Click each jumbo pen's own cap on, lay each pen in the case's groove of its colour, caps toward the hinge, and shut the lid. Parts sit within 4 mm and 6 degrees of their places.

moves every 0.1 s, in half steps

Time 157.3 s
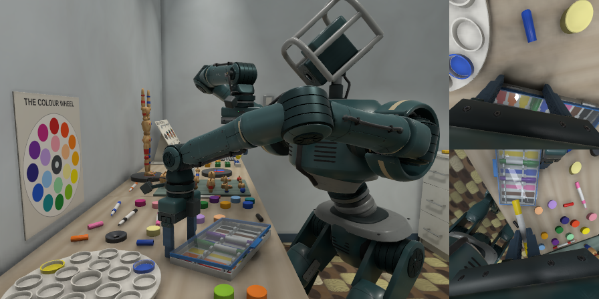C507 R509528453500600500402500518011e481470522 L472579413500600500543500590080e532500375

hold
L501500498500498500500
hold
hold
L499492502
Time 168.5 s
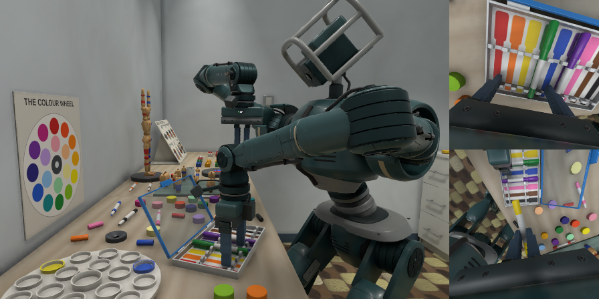C507 R509528453500600500402500518011e481470522 L503578404500600499534501594089e550502351

L526500494500486500500
L526500494500486500500
L526500496500488500500
L523500497500490500500
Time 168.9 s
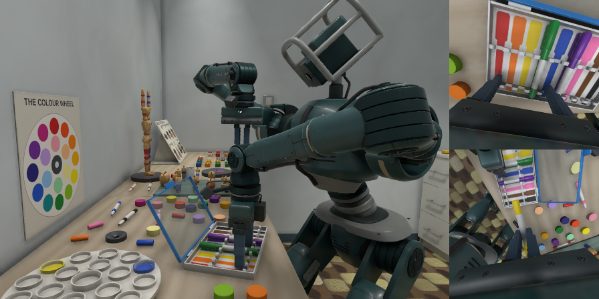C507 R509528453500600500402500518011e481470522 L509578403500600499525501597089e554502348

L517500496500492500500
L512500498500494500500
L507500499
hold
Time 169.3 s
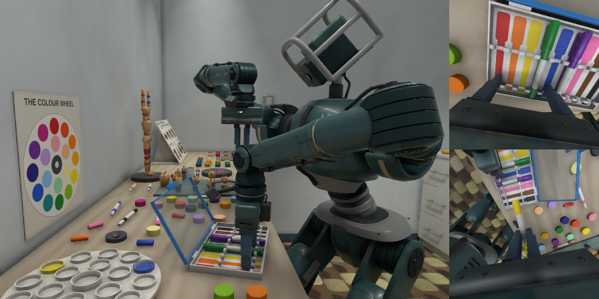C507 R509528453500600500402500518011e481470522 L511578402499600499522501598089e556501347

hold
hold
R498508488500490500500 L497498501
R497520477500478500500 L495494502
R496536459500462500500 L490480502
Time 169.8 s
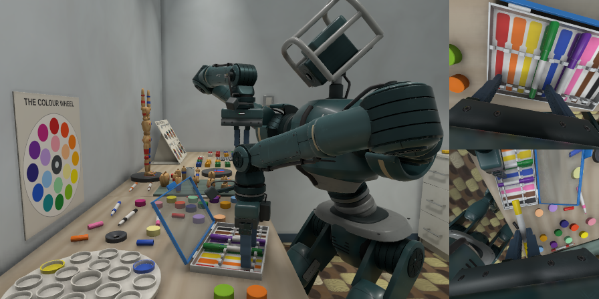C507 R509530450500600501401500511011e480471519 L511578402500600499522501598089e556501347

R493550445498450499500 L489466500501500498469
R493558434498440499500e478532428 L486458487499506497500
R492560431498438499500e482536425 L482456471496516498460
R494562428498436499500e484540424 L470464444494530498460
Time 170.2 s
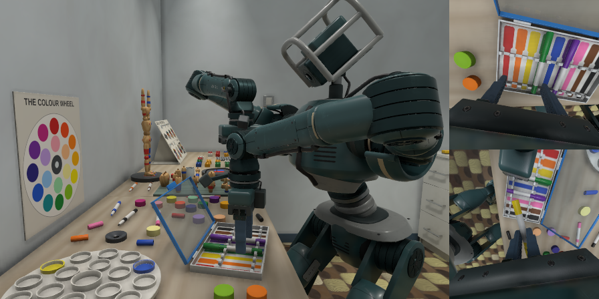C507 R507542437500600500405500470011e476478505 L508569400501600498527502596065e557498347

R494562428498434499500e488544425 L455480420495540496500
R491562429500434500500e492546427 L447492404494548493500
R491562429500434500500e497546429 L444496396492552492500
R491562429498436499500 L443498393492554492500
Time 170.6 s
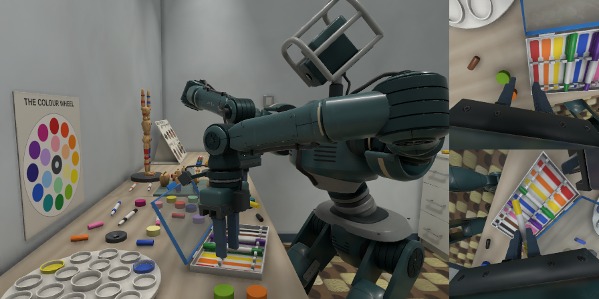C507 R505555422500600501430501429011e474488489 L498566381504600493557504582034e558498346

R491562429498436499500 L442500395493554491500
R492560431498438499500 L442500400493552491500
R492554438497444501500 L449498409493548491500
R494540452497456501500e513528460 L462498430495536491500
